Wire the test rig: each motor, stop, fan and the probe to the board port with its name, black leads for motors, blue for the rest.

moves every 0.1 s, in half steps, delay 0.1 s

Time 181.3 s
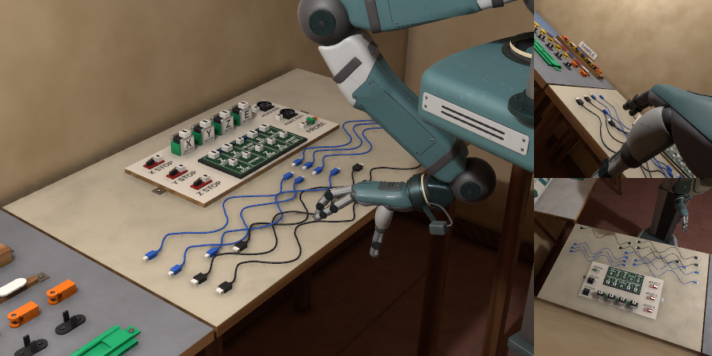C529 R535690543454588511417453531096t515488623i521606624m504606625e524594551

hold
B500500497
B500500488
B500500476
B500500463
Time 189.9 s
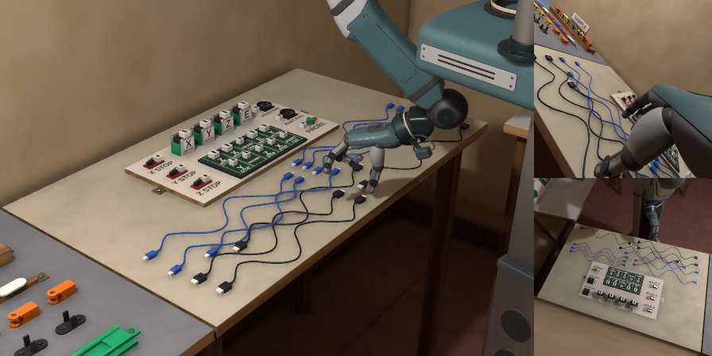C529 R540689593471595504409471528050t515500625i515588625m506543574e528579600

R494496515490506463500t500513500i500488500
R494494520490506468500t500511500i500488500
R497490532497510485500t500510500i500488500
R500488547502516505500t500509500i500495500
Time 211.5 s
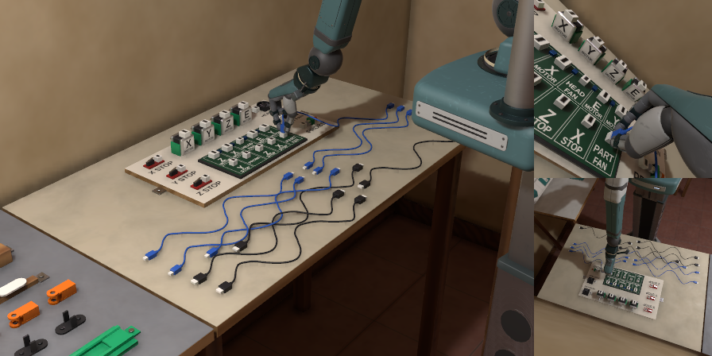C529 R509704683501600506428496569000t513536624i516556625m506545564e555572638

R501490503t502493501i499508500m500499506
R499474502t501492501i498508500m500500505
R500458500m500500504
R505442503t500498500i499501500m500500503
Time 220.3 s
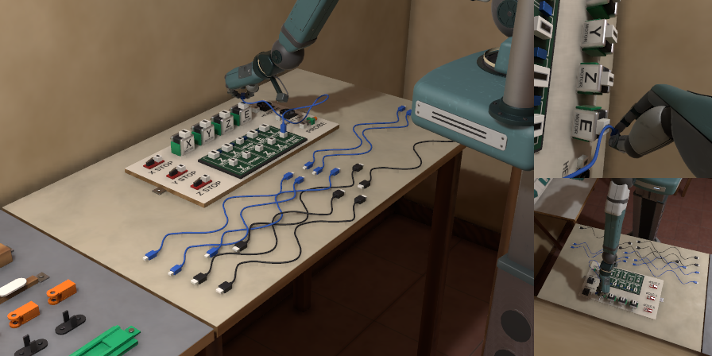C529 R484696711502574568400497506001t515536624i516559625m507545564e550586638

R502516501t501507498
R500516500t502508498i501492498
R501514498t503509498i501491497m500501499
R501510498t503510498i502489497m500501498
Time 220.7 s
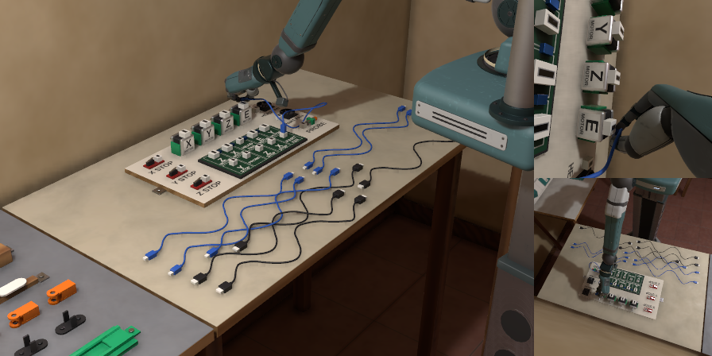C529 R484699711502574568400497507000t513536624i516559626m507544566e550589639

R503504499t503511497i502488496
R503494499i502487496m500500498
R503482499t503511496
R507460499496502503500
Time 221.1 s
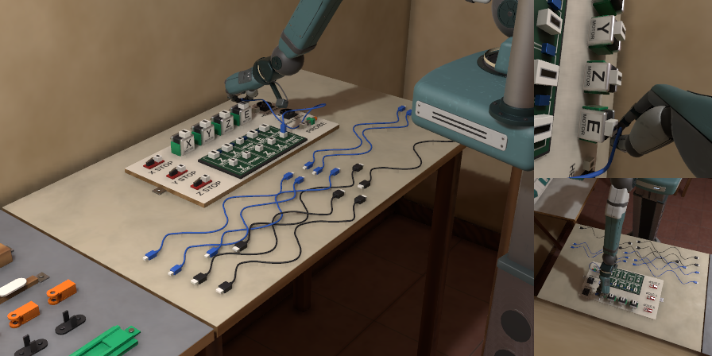C529 R484699711502574568400497506000t513537624i516559626m507545564e550589639

R513444500494508506500t502508497i502491497
R525452500487516511500t501505498i501494498
R537474499481522515500m499500502
R543490500477526517500
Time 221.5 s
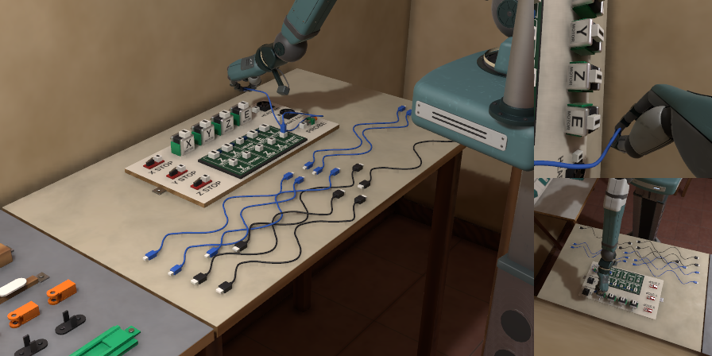C529 R487690711503577564401494512001t514536624i516558626m507545563e552580638

R544496498477526517500t501507499
R544498498477528517500
R544500498479528518500
R541502499479528518500
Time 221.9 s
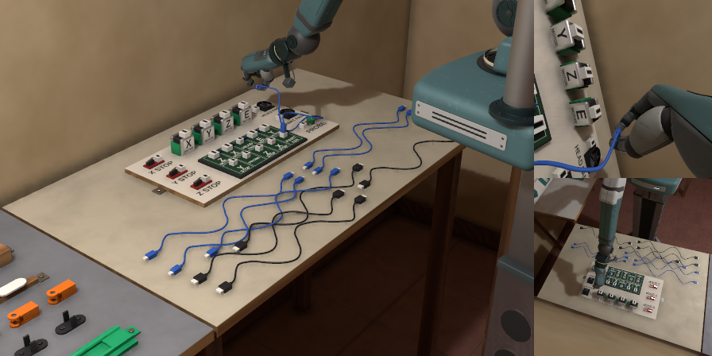C529 R495689710504586551406485532001t514535624i516558626m506545565e556574639

R541508499479528518500m500499501
R538522500481528519500
R531540501482526520500
R520558501486522518500
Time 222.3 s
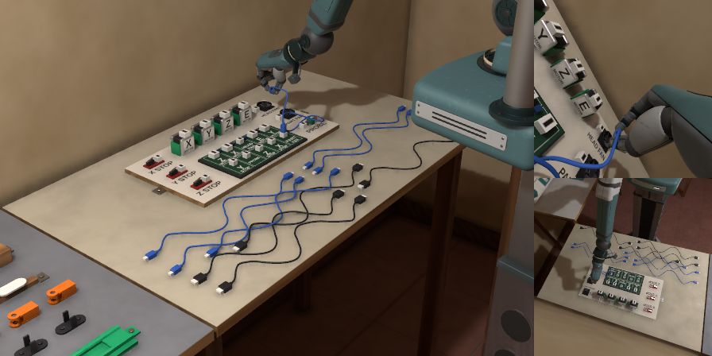C529 R503691709500593537417479552001t514536625i516559626m506544565e559573641

R510560503490516515500
R506540501495510509500
R503516499498504504500
hold
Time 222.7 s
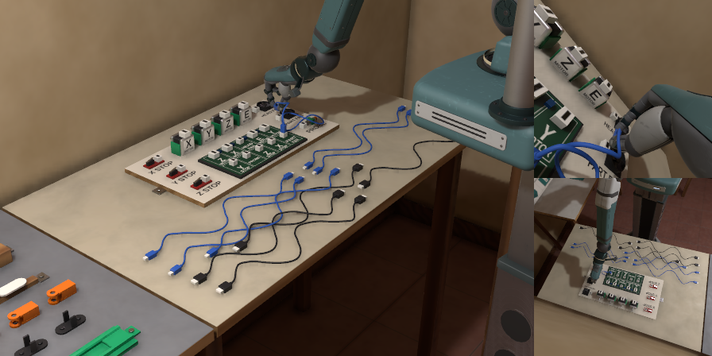C529 R506702709494595530427476563001t514536625i516559626m506544566e559581644

R500500500
hold
R503504504t502507498i501493498
R505508507m500501500
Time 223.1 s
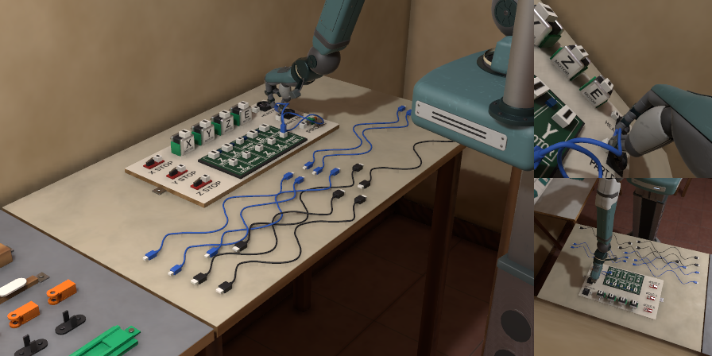C529 R506702709494595530427476564001t514536625i516559626m506544566e559581644

R501512503
R494510494
R488510489500498500500
R490512490500498500500
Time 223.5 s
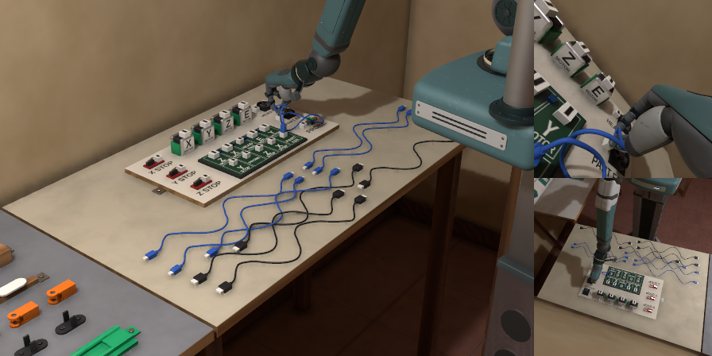C529 R506704709494595530427475564001t514536625i516559626m506545565e559583645

R498510490
R507504490
R503500499
R496502507t501508498i501492498m500500499
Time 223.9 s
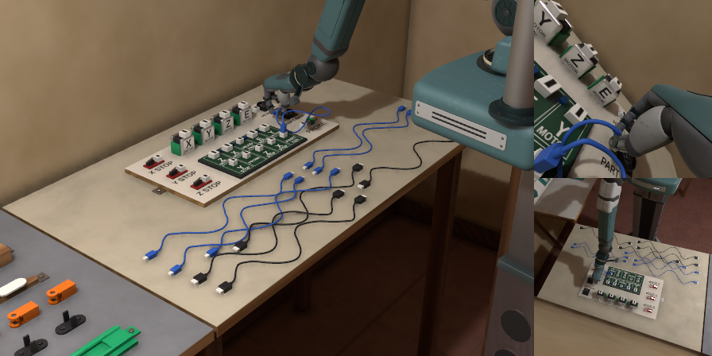C529 R505706707494595530426475563001t514536625i516559626m506545565e558584644

R500504504t502507498
R508502498t501508497i501491497
R505502503t501510497i502489496m500500499
R497502510t501511497i502488496
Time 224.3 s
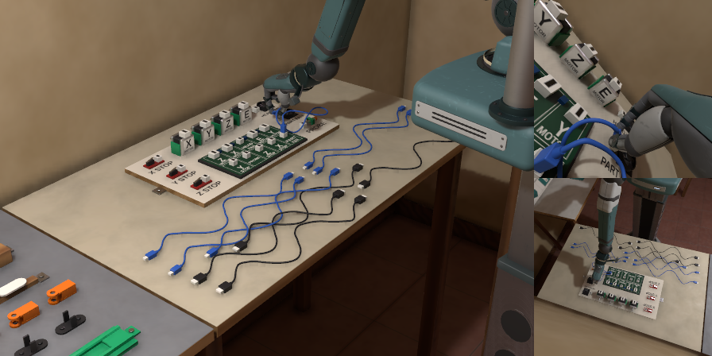C529 R505706707494595530426475563000t515536624i516559626m506545565e558584644

R502504505t501513496i502487496m500500499
R510502498500502500500t501515495i502487495
R511502501i502486495
R503504506m500500499
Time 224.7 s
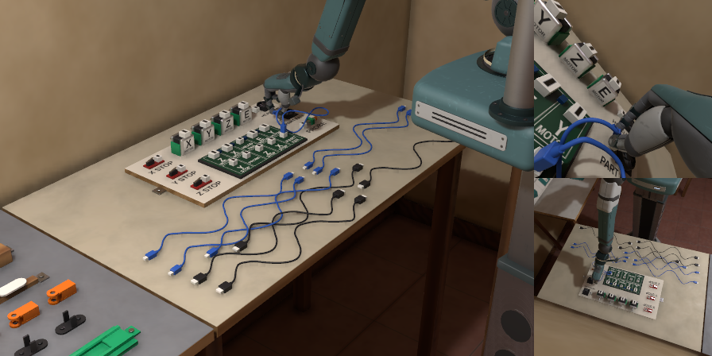C529 R505706708494595530426475563000t515536624i516558626m506545564e558584644

R502504510496500495500
R503500511490500493500
R506498514488502489500
R508500515487502491500
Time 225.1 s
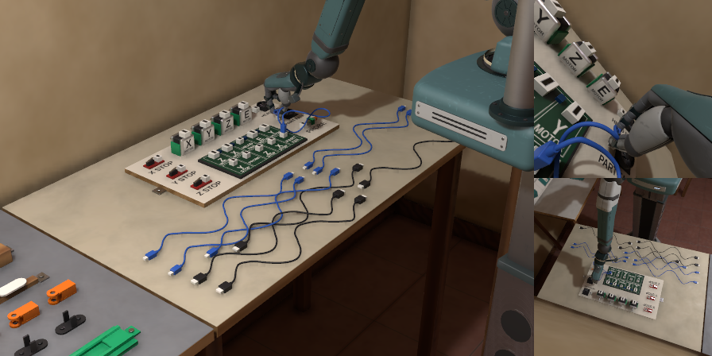C529 R506705708496596527426479564000t515536624i517558626m506545563e558583645

R508502515488502489500
R506502514488502489500
R506504514488502489500
R509506514490500490500
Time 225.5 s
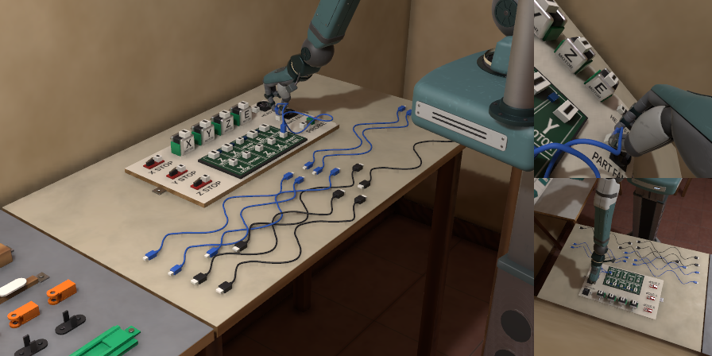C529 R506704710503598519426490566000t516536624i517558626m506545563e559582645

R510506510499492488500
R510508507508484489500
R508508506503494495500
R504510505494508503500
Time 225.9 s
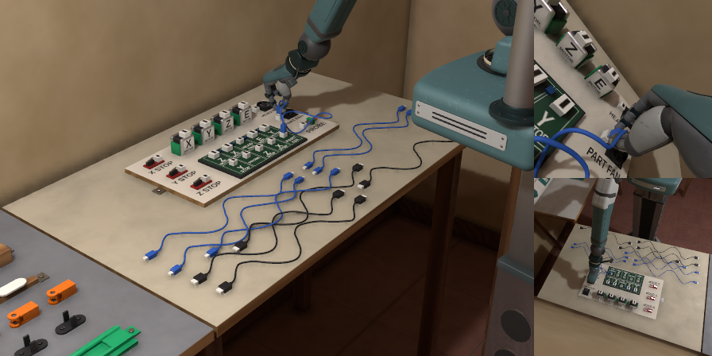C529 R507704712509598518422496562000t516536624i517558626m506545563e559583645

R501510503494508503500
R499512502500498500500
R500512500502496496500
hold
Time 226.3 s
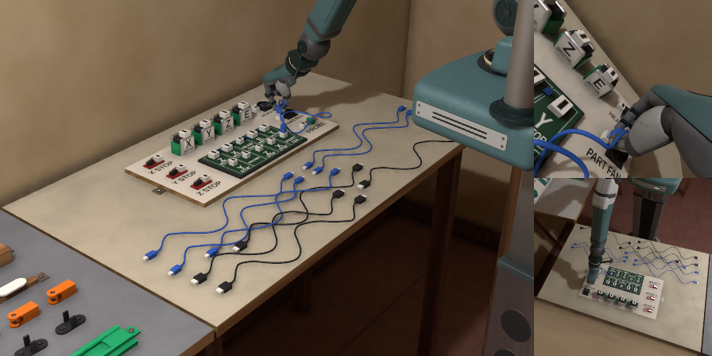C529 R507705712508598516423496564000t515537624i517558626m506545563e559584645

hold
R505512503496506503500t502518493i502481492
R505512503493510505500t504530486i505470485m500500501
R504514500496506503500t506540477i509461476
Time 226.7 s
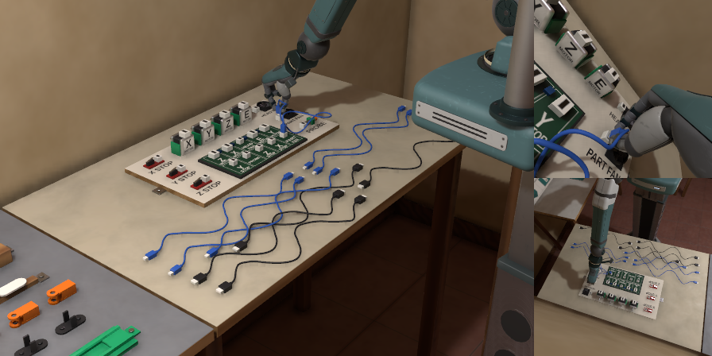C529 R507705712508598516424496564000t515537624i516558625m506545563e559584645

R503516499501498498500i509461475
R504518500497502501500
R506520501494510503500m500501499
R506522501497504501500t507539477i509460475
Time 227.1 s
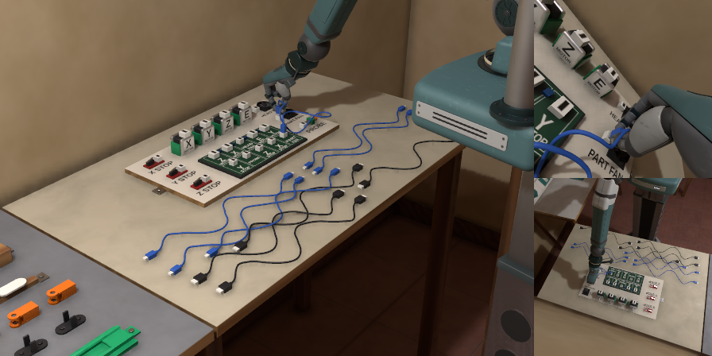C529 R507705712507599515425496567000t514538624i516558625m506545564e559584646

R504524497503492495500
R504524497501494494500
R504522500498502499500
hold
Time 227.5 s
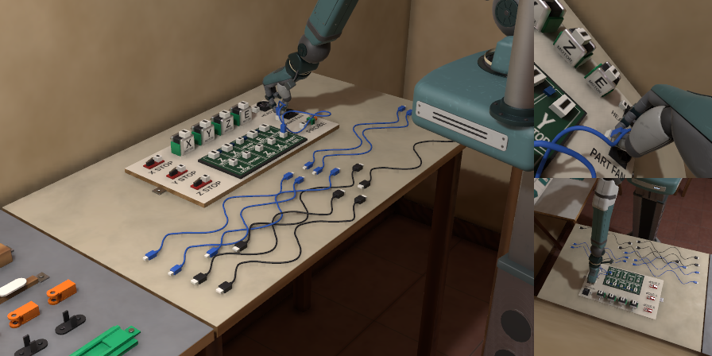C529 R507706712507599515425496566000t513539623i516558625m506545563e559585646

R504522500
R504520500496502498500
hold
hold
